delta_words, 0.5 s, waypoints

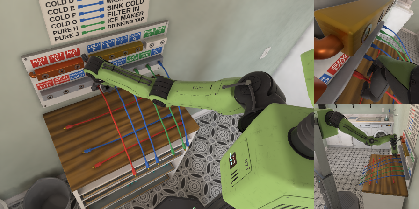R -154 887 714, -40 92 -3, 77 35 53, 9, tips 17 30 106, 18 64 107, 6 43 73, -10 40 65. Base. Camera 1904, 10 80 59, 99 -13 0

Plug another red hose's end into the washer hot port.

R right 4 up 11 tipaway 0 open 1t500500500i500500500m500501502r500500500 B500500500
